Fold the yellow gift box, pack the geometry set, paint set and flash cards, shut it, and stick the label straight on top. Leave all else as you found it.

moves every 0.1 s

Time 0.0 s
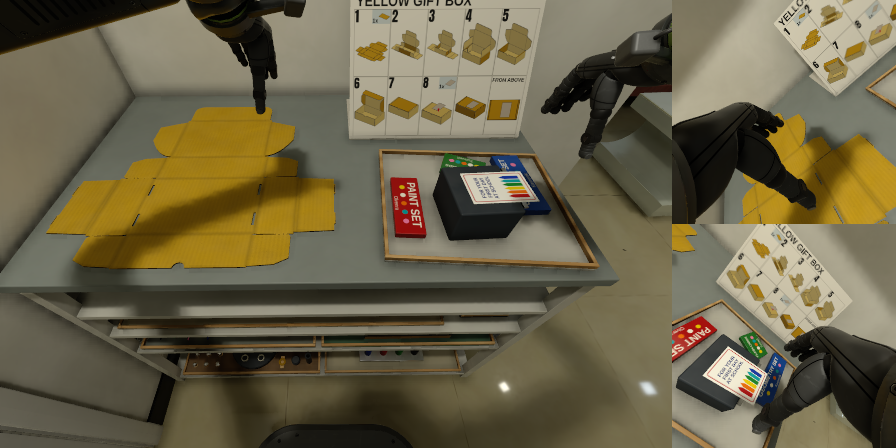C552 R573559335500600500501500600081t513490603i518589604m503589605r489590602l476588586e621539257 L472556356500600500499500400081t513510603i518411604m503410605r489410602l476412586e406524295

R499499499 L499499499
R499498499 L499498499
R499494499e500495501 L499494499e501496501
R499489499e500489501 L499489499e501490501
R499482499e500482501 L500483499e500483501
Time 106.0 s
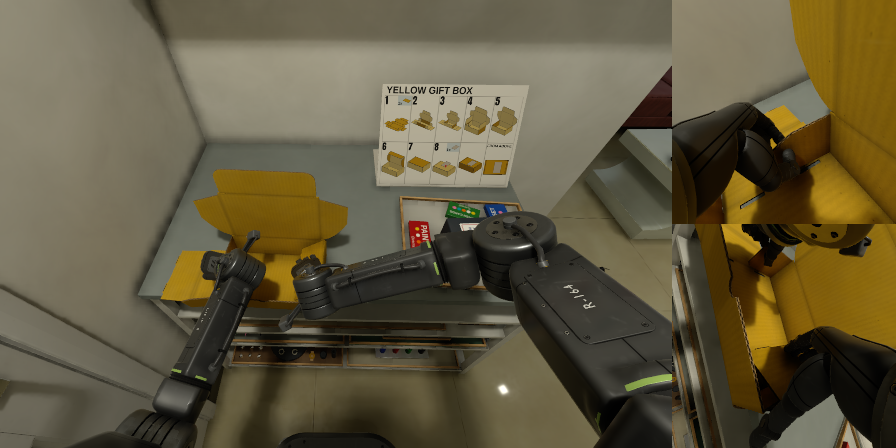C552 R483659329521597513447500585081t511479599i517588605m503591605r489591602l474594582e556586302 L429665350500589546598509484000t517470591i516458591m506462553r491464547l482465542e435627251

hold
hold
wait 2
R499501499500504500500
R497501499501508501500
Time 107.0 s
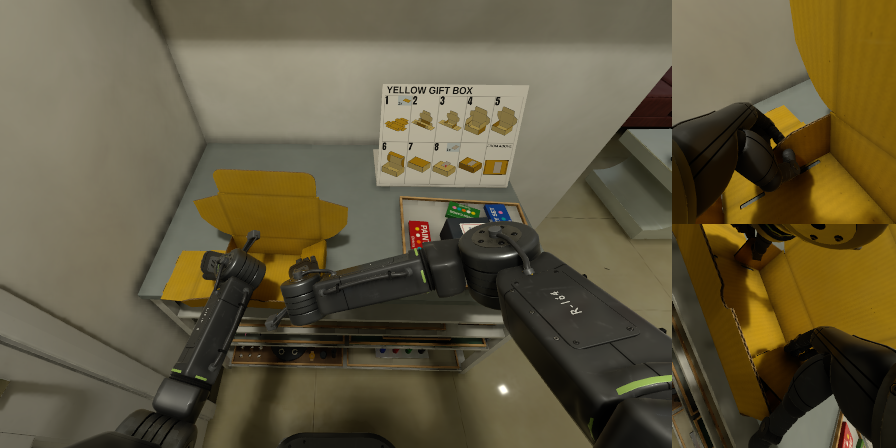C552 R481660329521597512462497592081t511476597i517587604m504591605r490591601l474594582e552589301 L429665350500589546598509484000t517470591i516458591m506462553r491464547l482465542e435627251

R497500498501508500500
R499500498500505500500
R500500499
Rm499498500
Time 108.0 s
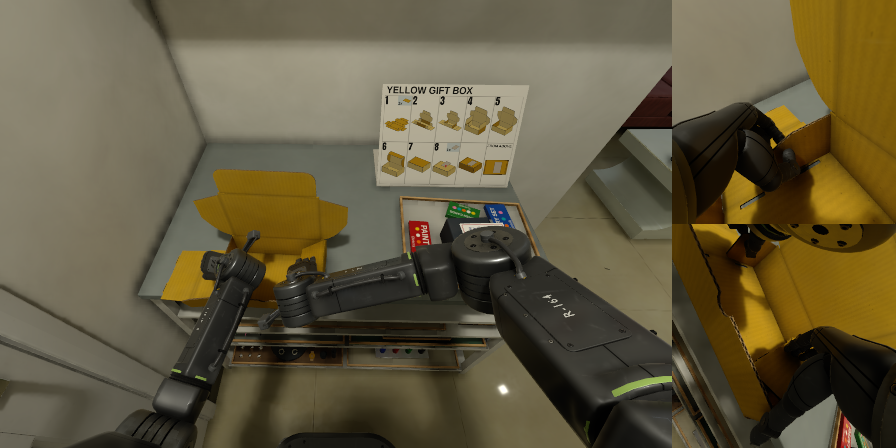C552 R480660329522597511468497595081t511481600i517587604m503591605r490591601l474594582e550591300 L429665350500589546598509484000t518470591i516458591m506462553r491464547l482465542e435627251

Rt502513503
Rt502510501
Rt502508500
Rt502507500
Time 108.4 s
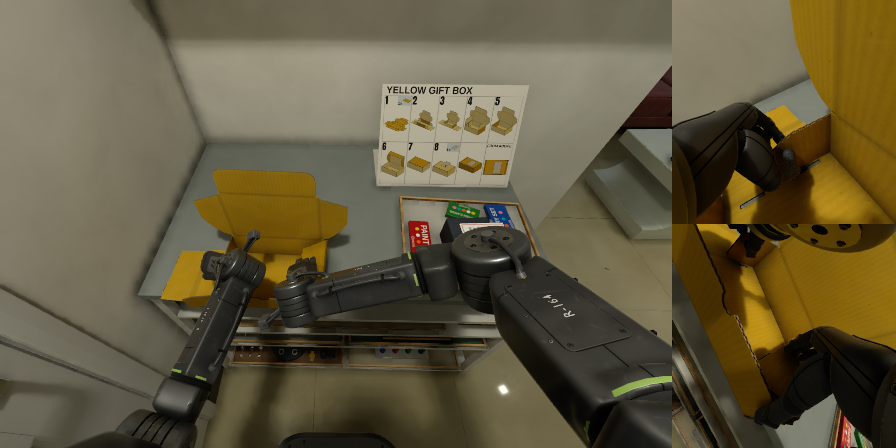C552 R480660329522597511468496595080t514497604i517587604m503591605r489591602l474594582e550591300 L429665350500589546598509484000t518470591i516458591m506462553r491464547l482465542e435627251

Rt502506500
hold
Rt500503500
hold
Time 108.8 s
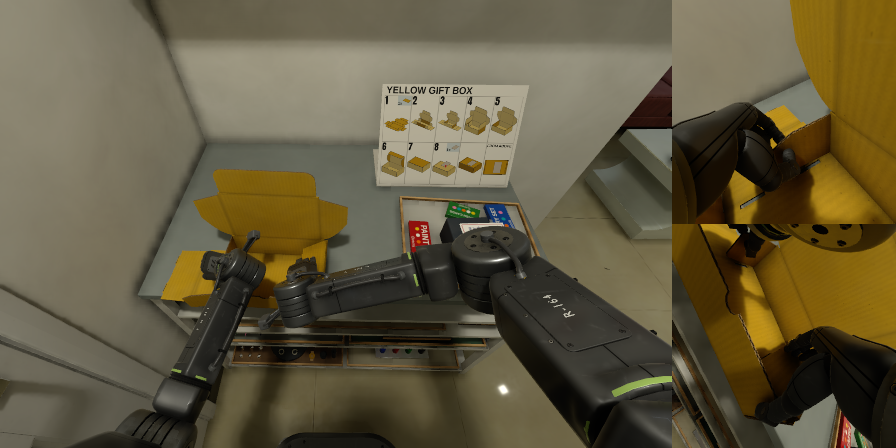C552 R480660329522597511468496595076t516500603i517587604m503591605r489591602l474594582e550591300 L429665350500589546598509484000t518470591i516458591m506462553r491464547l482465542e435627251

hold
Rt500503501
Rt501509501
hold
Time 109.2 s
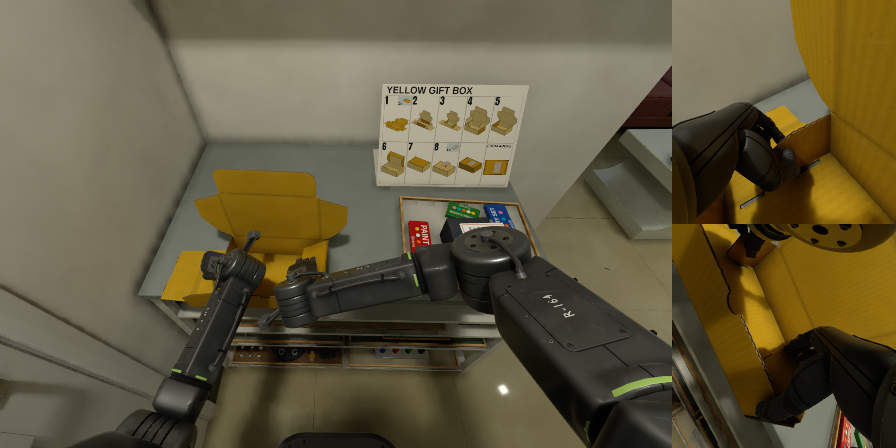C552 R480660329522597511468497595074t516503604i517587604m503591605r489591602l474594582e550591300 L429665350500589546598509484000t518470591i516458591m506462553r491464547l482465542e435627251

Rt501507500
Rt500503500
Rt499501500
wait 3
L500502499
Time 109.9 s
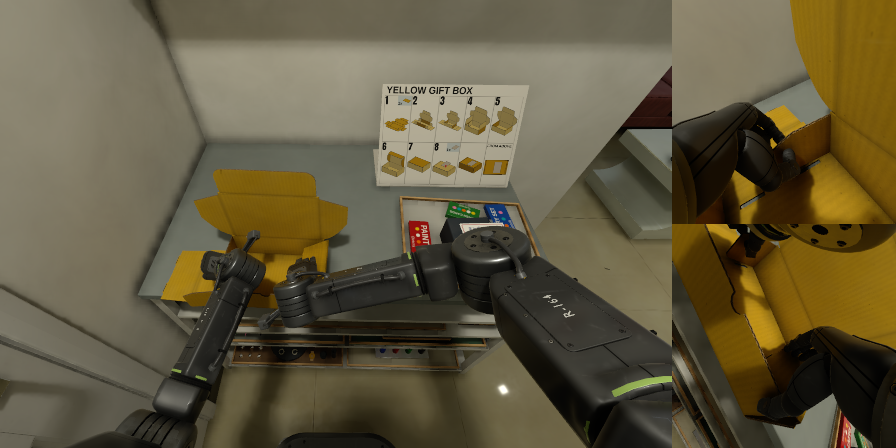C552 R480660329522597511468497595072t515505604i517587604m503590605r489591602l474594582e550591300 L429665350500589546598509484000t518470591i516458591m506462553r491464547l482465542e435627251

L500505498
R498504500499499500500 L499507498
R495507500497499499500 L499508498
R496511501494500499500
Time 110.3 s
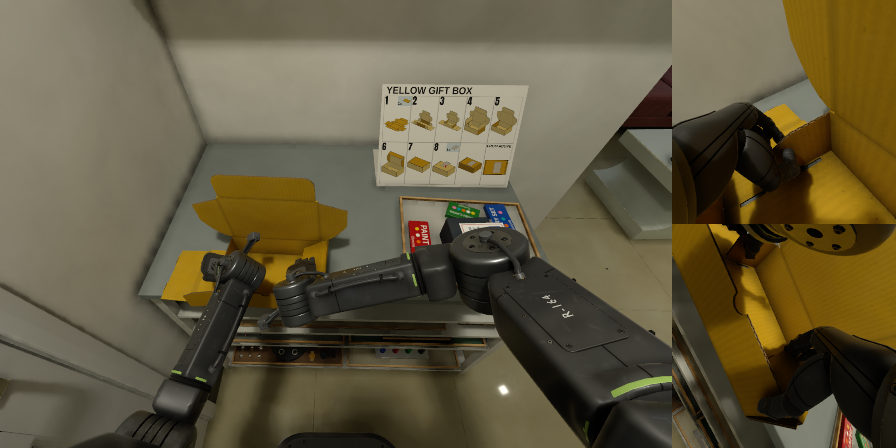C552 R480660329522597510467497594071t515505604i517587604m503591605r489591602l474594582e549591300 L428666350500589547598509484000t518470590i516458591m506462553r491464547l482465542e435627251

R499513501492501499500
R504514501491501499500
R508517501490500500500m500496501r500497501
R511520501490501500500m500496502r500497501e505502499
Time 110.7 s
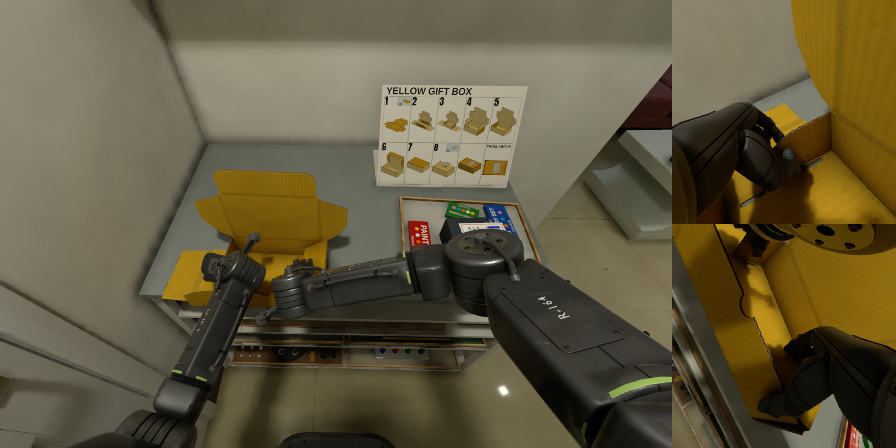C551 R479662330522597505467502594073t515505604i517587604m503594603r490594600l474594582e548591301 L428667351500588547598509484000t518469590i516458591m506462553r491464547l482465542e435627252

R513522502490501500500m500496502
R513522502490502500500r499495502
hold
hold
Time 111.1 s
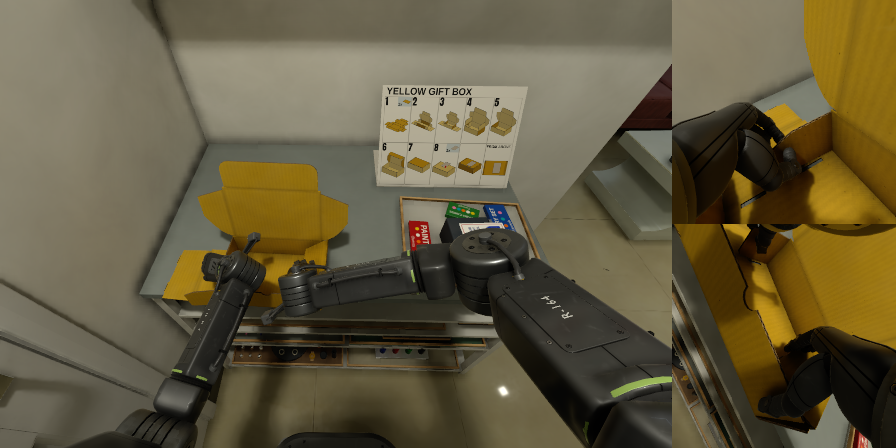C551 R480665330520598503464505593075t515506604i517588604m507600601r494604595l474594582e550591301 L429667351500588547598509483000t519469590i516458591m506462553r491464547l482465542e436627253

R511514501
Rm499496501
R501501501500500500500r497491505l501497502 L501501501
Rl501496503
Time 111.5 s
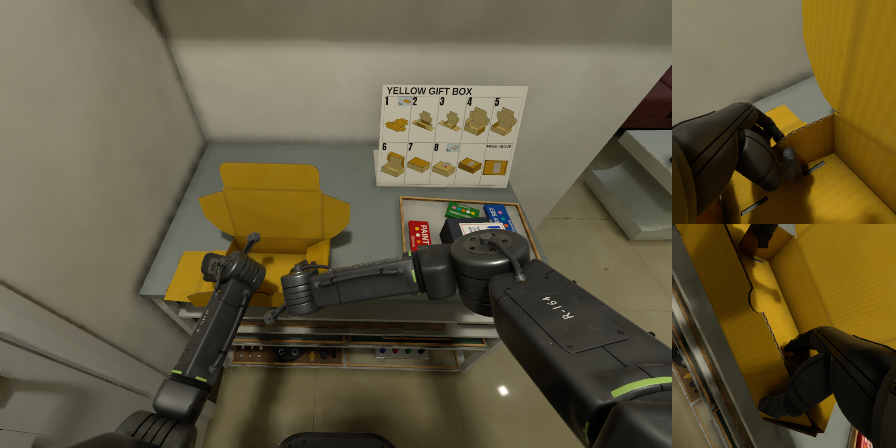C551 R481665330521598502464506593072t515506604i517588604m505595604r494607593l474594581e550592301 L429666350500589547598509483000t519470590i516458591m506462553r491464547l482465542e436627252

Rm499497501 L501501501500500500500
R502501500r498494504
Rl499501500
Rr498494504l498502498
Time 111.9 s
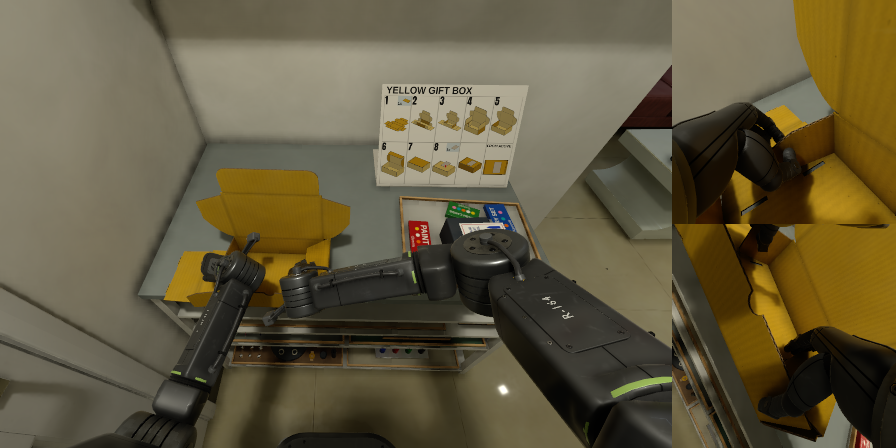C552 R480665329520598503463504593072t515506604i517588604m505593604r493605595l475591583e550591300 L429666350500589547598509483000t519469590i516458592m506462553r491464547l482465542e435627251

R506506499495503499500r498493504l498504497 L500503500
R510512498491505498500m499498501l499503498 L501505499500500501500
R511513497490506498500
R510513498m500496501r498493504l500502498
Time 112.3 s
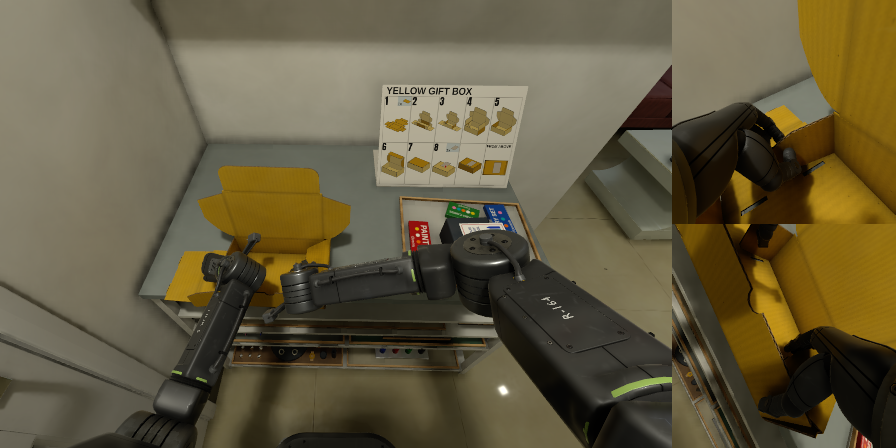C551 R481666329521598500465508593072t515506604i517588604m506594604r495608592l474595581e550592300 L429667350500588547598509483000t519469590i516458592m506462553r491464547l482465542e436627252

R500500501500500500500r497491506l499501499 L501500501500500500500
Rm499496501l498500500
hold
Rr498494504
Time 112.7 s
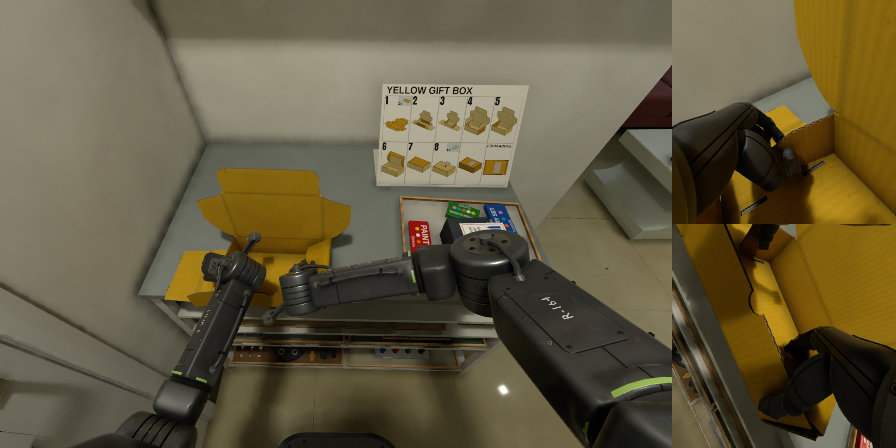C552 R480665329521598501464506593071t515506604i517588604m506591605r494607593l473596580e550592300 L429666350500588547598509483000t519469590i516458592m506462553r491464547l482465542e436627251

R502501499498501500500r498496503
R503502499498501500500m499499501r499496503 L500501499
R506507498496502500500 L500503499
R510512498493504499500m499498501 L499505498499499501500t501484491i503515488
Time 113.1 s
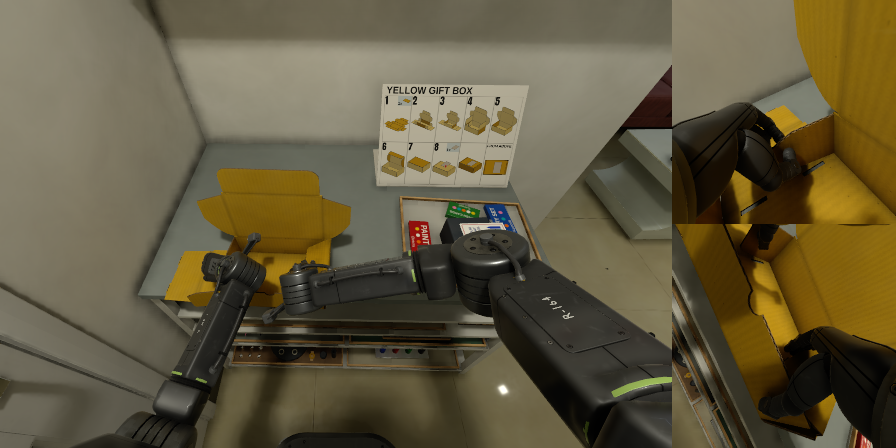C552 R480665329521598501465507593070t515506604i517588604m506591605r494607593l473596580e550592300 L429666350500588547598509483000t519469590i516458592m506462553r491464547l482465542e436627251

R511513498r499495503
Rm500496501r498494504
L500505499499500500500
R506509500495503499500
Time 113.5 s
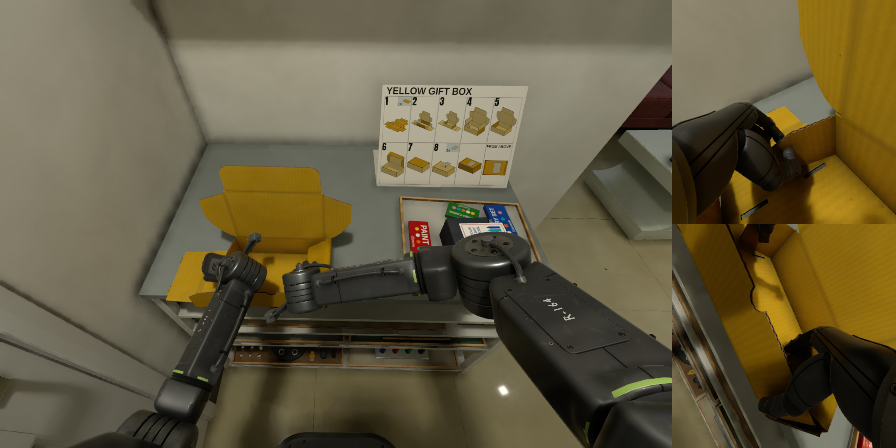C551 R482667329521598498466509594071t515506604i517587604m507592605r497612589l474599577e550592300 L429667350499588547598510483000t519470590i516458592m506462553r491464547l482465542e436627252

hold
hold
Rr495493506
Rm500497501r496494505l499498502
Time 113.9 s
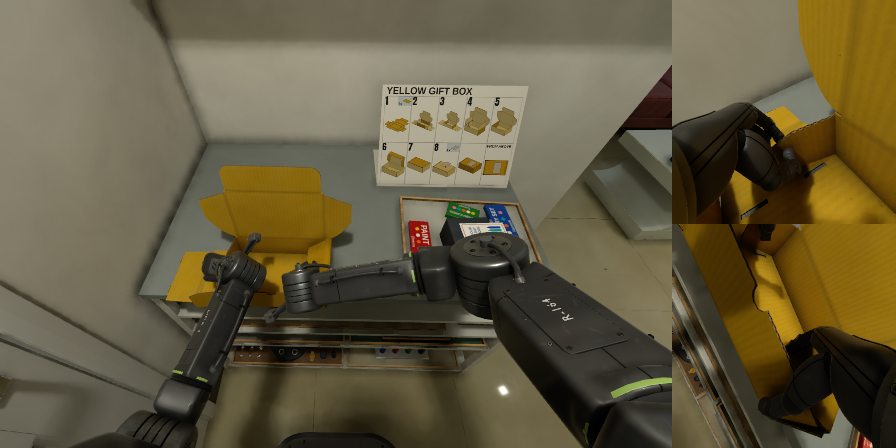C551 R482667329522598497466510594070t515506604i517587604m507590606r498611590l474600576e550592300 L429667350500588547598509483000t519470590i516458591m506462553r491464547l482465542e436627252

R506504501495503503500
R504500502493502511500r497494504l499497503
R502495503491502518500
R503492503490501522500r497496504l498497503e534498498
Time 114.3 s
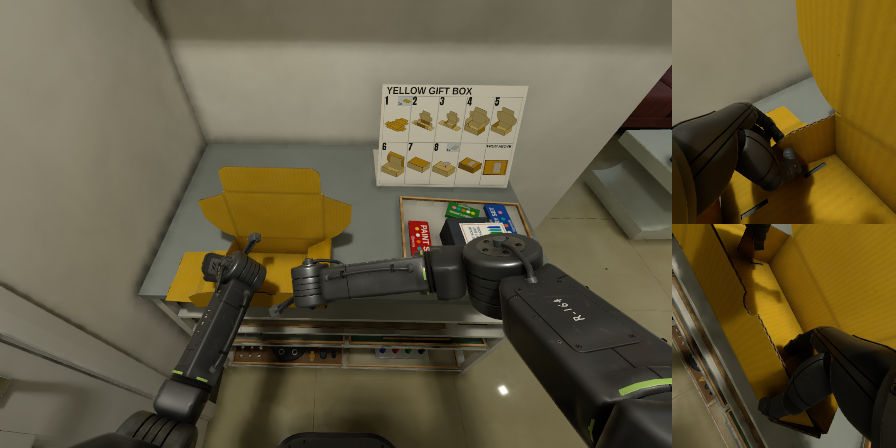C551 R481665329510599493465510593069t515506604i518587604m507589606r498609591l475600576e554592299 L429667350500588547598509483000t519470590i516458591m506462553r491464547l482465542e436627252

R505490503491500521500r497498502
R508490502493499517500m500498501
R511490501497499509500
R514489500502499500500r499496502l496500500
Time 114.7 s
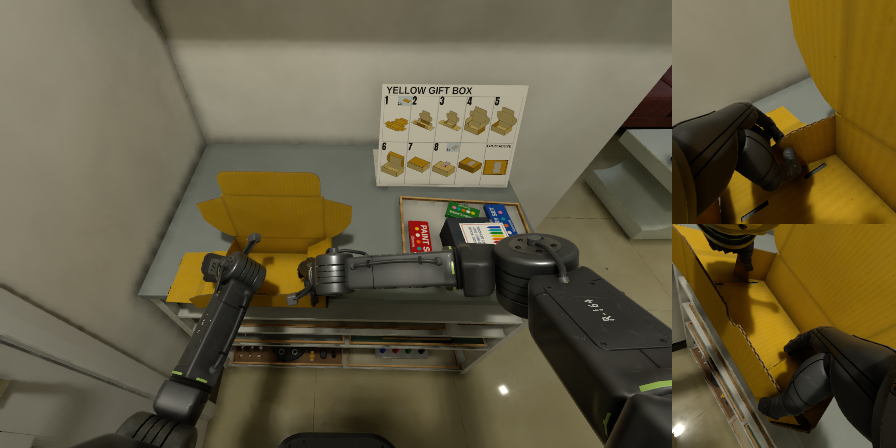C552 R482662329494599487460509591070t515506604i518587604m508590607r495608593l475598578e564591298 L429667350500589547598509483000t519470590i516458591m506462553r491464547l482465542e435627251

R513490499505499495500t500502500m499497500l497500500
R510493499m499495501l499500500
R506497499m499493501r500499501
R504499499501501498500m498491502l499501499
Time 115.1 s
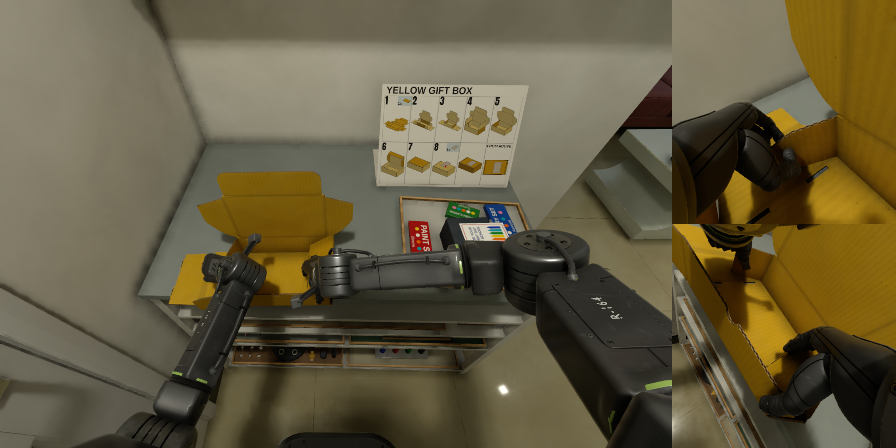C552 R485660329498600492459507591068t515508604i518587605m510591607r495604595l473597579e566590299 L429667350500588547598509483000t519470590i516458591m506462553r491464547l482465542e435627251

Rm499496501l500498501
hold
R502500500500501500500m499496501l500499501
R502498500501501501500 L499505499
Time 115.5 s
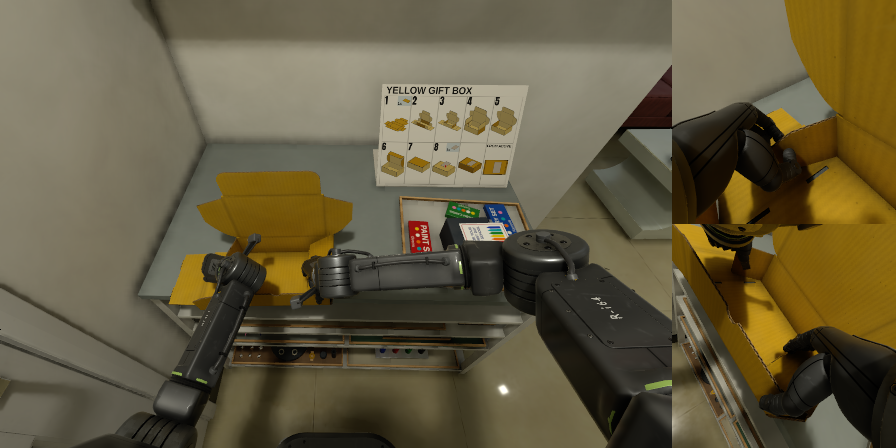C552 R485660329499600492459507591068t515508604i519587605m510591607r495604595l474595581e566590299 L429667350500588547598509483000t519470590i516458591m506462553r491464547l482465542e435627251

R502496500503502502500
R504497499507503505500m499496501
R507499498511505507500 L499505499
R507500498510504507500
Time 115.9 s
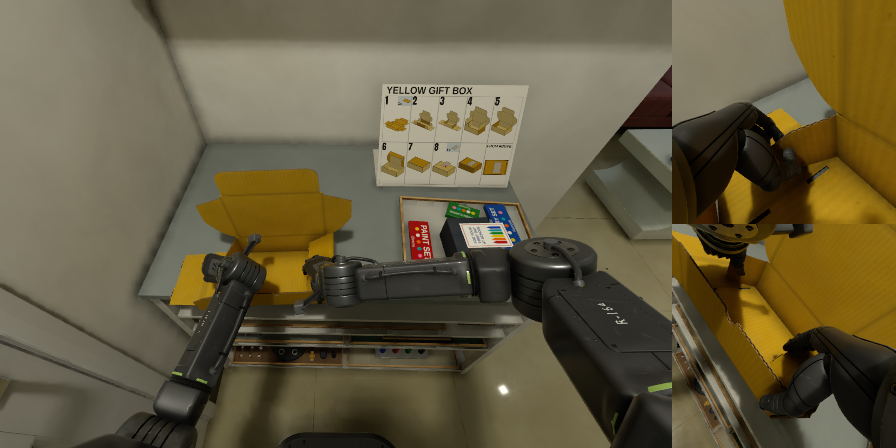C552 R485659329494600498461499592069t515508604i520588604m512593606r495604595l473596580e569592297 L429667350500588547598509483000t519470590i516458591m506462553r491464547l482465542e435627251

R506500499m498496501
hold
hold
hold
hold
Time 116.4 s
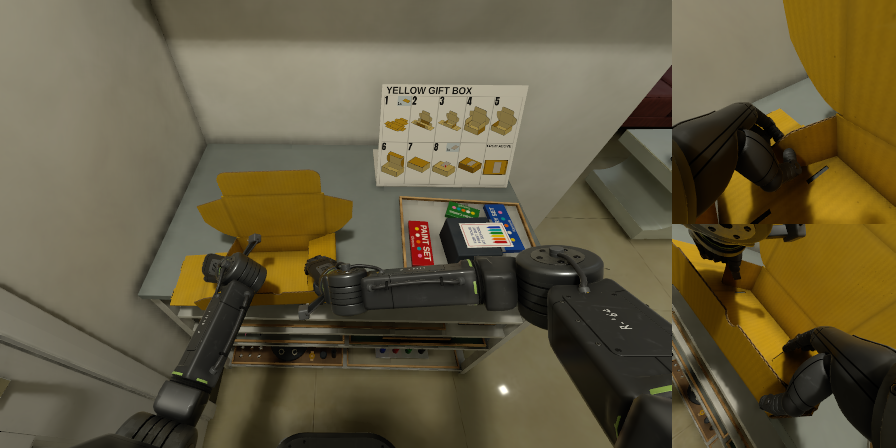C552 R486659329490599503462493592070t515508604i519586605m513595606r495604595l473596580e571593295 L429667350500588547598509483000t519470590i516458591m506462553r491464547l482465542e435627251

Ri500511496m501511496r493493505
Rm502512495
Rm502512494
Ri500506497m502511493r495492504
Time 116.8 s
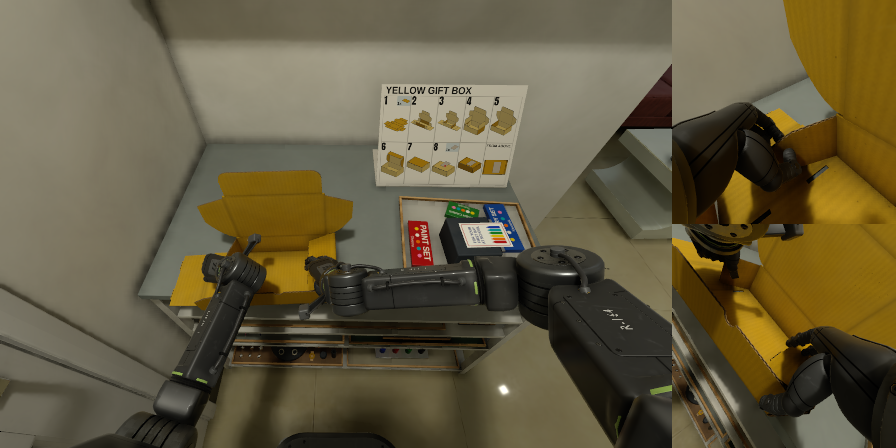C552 R486659329490599504463493593081t515508604i519596601m515608600r490600599l473596580e571593295 L429667350500588547598510483000t519470590i516458591m506462553r491464547l482465542e435627251

Ri500505497m501507496r494490504
Ri501505497r494489504
Ri501505497m500502500r494489504
Rm500502500r496489504
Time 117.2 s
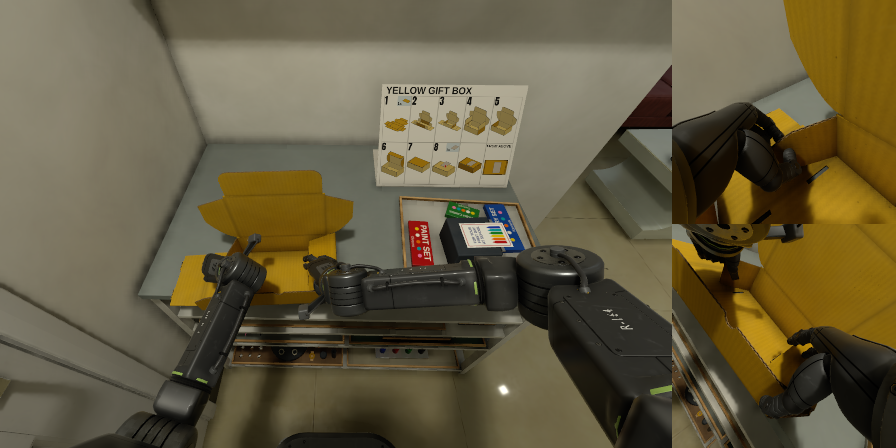C552 R486659329490599505463492592081t515508604i520600599m515615597r487598600l473596580e571593295 L429667350500588547598509483000t519470590i516458591m506462553r491464547l482465542e435627251

Ri500505497m500502499
Ri500505497m500503498r498490503
Ri500505497r500491503
Ri501505497r501492503
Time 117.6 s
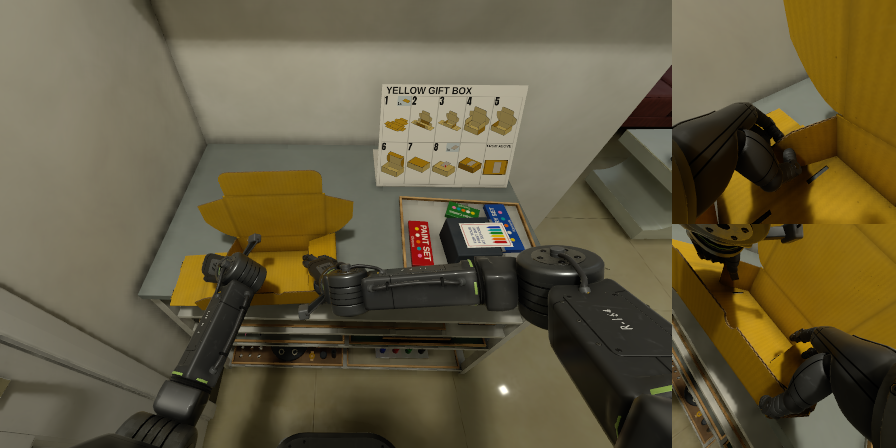C552 R486659329490599505463492592081t515508604i520605596m516618595r488597600l473596580e571593295 L429667350500588547598510483000t519470590i516458591m506462553r491464547l482465542e435627251

Ri501504497r501492502
Ri501504496r501492502
Rt501504500r501493502
Rt502516500i500504496
Rt502515500r499495503
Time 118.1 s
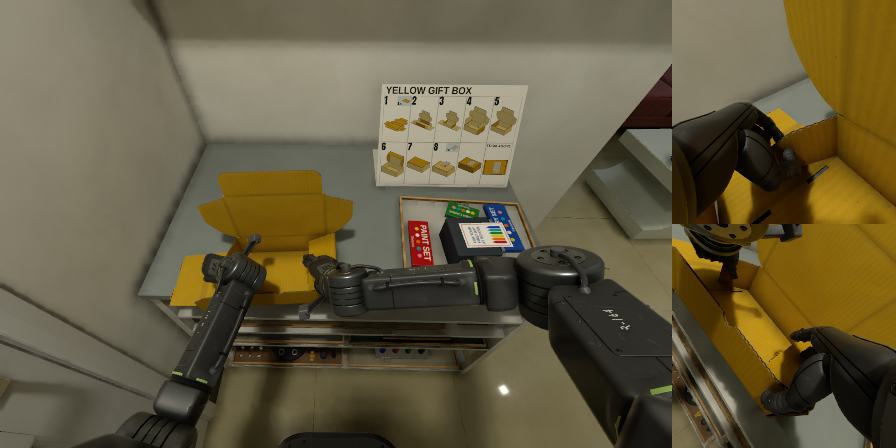C552 R486659329490599505463492593081t516513604i521607595m515619594r490596599l473596580e571593295 L429667350500588547598510483000t519470590i516458591m506462553r491464547l482465542e435627251

Rr497496503 Lt500484492i503515487
Rt499506499r496496503
Rt498505499r495496502
Rt498504499i500505496r495496502
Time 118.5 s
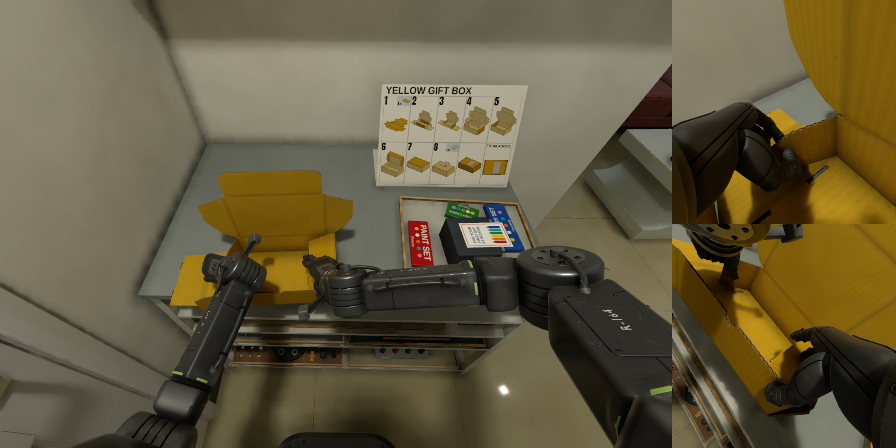C551 R486659329490599505463492593079t515522604i521607594m515619594r489597600l473596580e571594295 L429667350500588547598510483000t519470590i516458591m506462553r491464547l482465542e435627251

Rr495496501
Rt499503499r495498500
Rt498503499i500504496r496500499
Rt498504499i500504496r497500499
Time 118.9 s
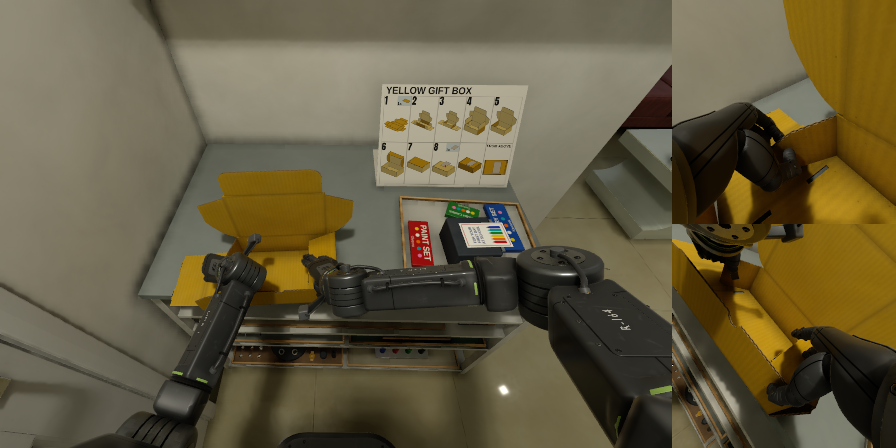C551 R486659329490599505463492592079t514523604i522610592m514620594r487599599l473596580e571594295 L429667350500588547598509483000t519470590i517458591m506462553r491464547l482465542e435627251

hold
R500501500499501500500t497504499i499504496r503496502
Rt496504499r505493504
Rr506494504
Rr504493504
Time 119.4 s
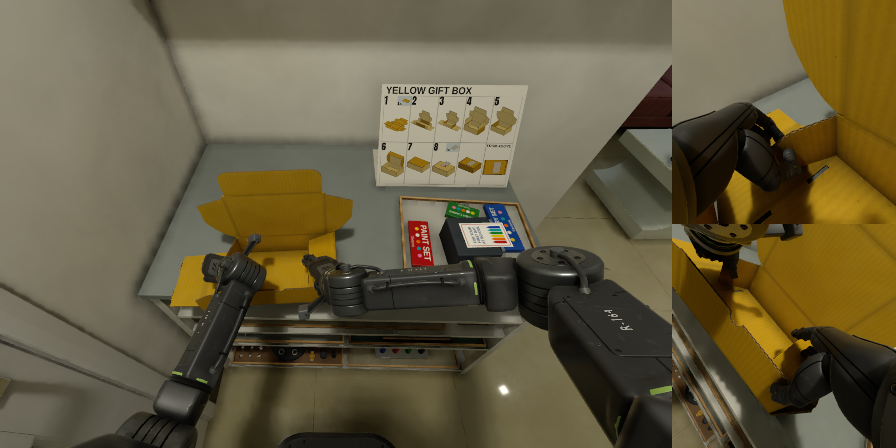C552 R486659329490599504464492593076t511526603i522610592m514620594r491598600l473596580e571594295 L429667350500588547598509483000t519470590i517458591m506462553r491464547l482465542e435627251

Rr500492503
Rr496495502
R499501500
R497502500
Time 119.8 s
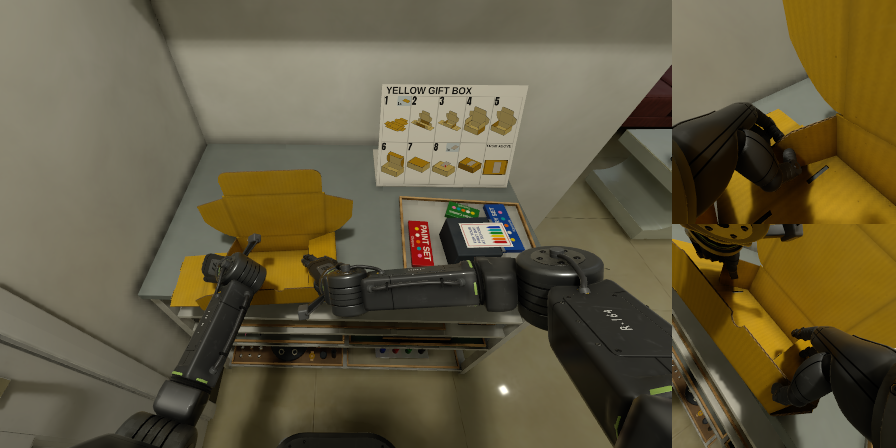C551 R486659329490599504463492593076t509526603i522610592m514620594r491597601l473596580e571594295 L429667350500588547598509483000t519470590i517458591m506462553r491464547l482465542e435627251

R496503500
R496506500
R497508500i499504496r497502498
R497509500r496504497
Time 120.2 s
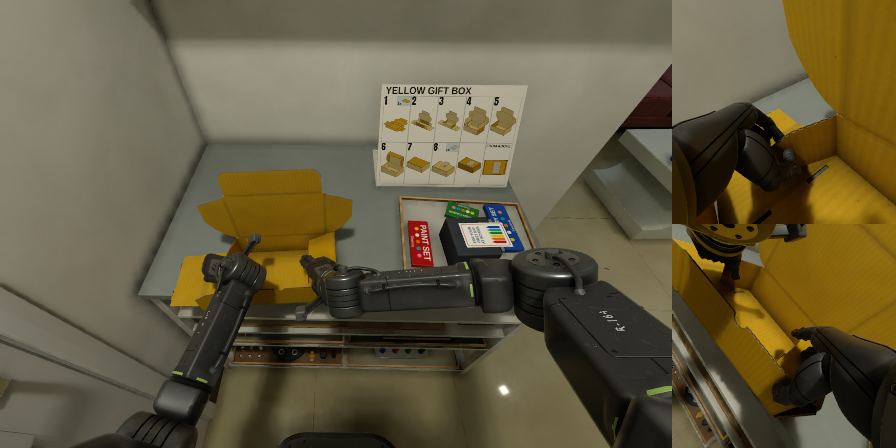C551 R485660329490599505464492593076t509527603i522611592m514620594r490599599l473596580e569594295 L428667350500588547598509483000t519470590i517458591m506462553r491464547l482465542e435627252

R498509500t499502499r495504497e496500501
Rt497503499r495499500
Rt497503498r495492503
Rt497503498r496490504
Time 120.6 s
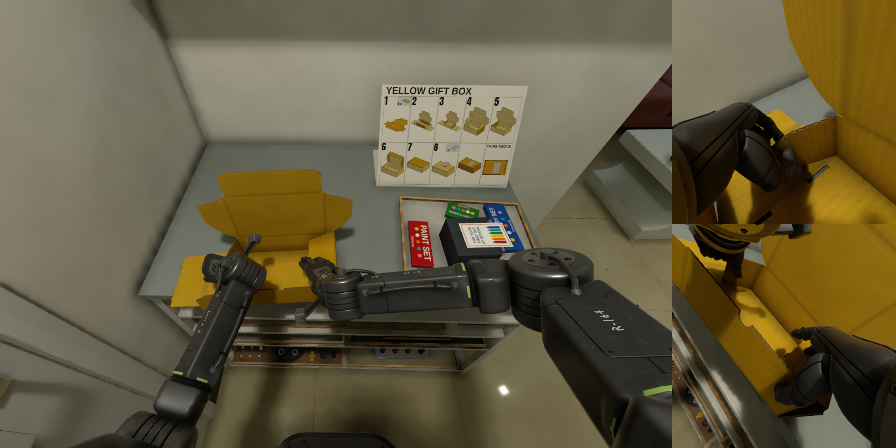C551 R485661329490599505463491593075t507528602i522611592m514620594r488604595l473596580e569595295 L429667350500588547598509483000t518470590i517458591m506462553r491464547l482465542e435627252

Rt498503499
hold
Rt499500500r500501500
Rt495488501i499504496r500501500
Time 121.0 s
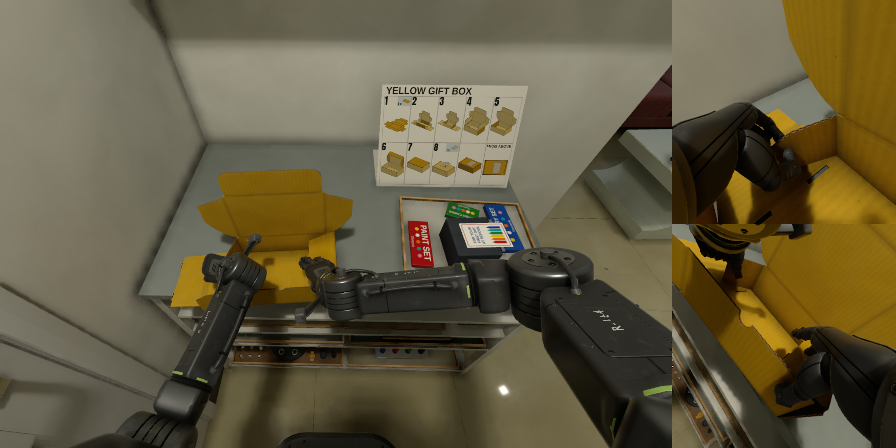C551 R485661329490599505463491593076t506527602i522611592m514620594r488604595l473596580e568595295 L429667350500588547598509483000t518470590i517458591m506462553r491464547l482465542e435627252

Rt493491500
Rt494490500r499498501
Rt499495500
Rt503500501
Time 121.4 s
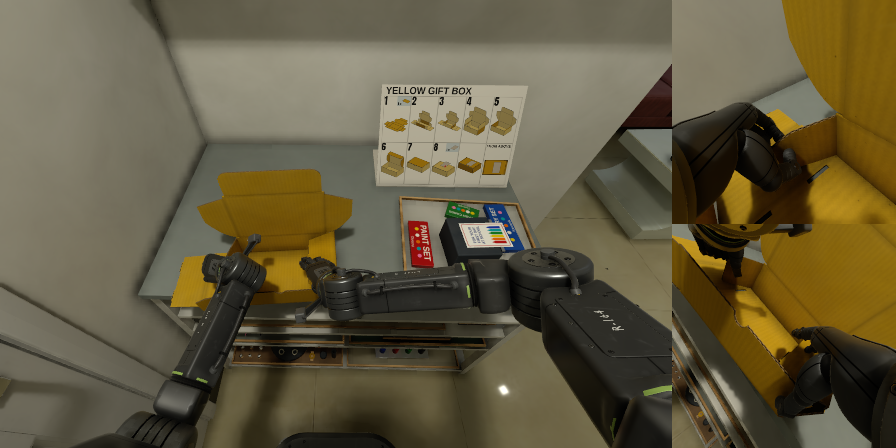C551 R485662329490599505464492593081t500516603i522611591m514620594r489605594l473596580e568595295 L428667350500588547598509483000t518470590i517458591m506462553r491464547l482465542e435627251

hold
Rt502502501
Rt501500501
Ri499504496
Rt500499501
Rt500499501
Rt500499501
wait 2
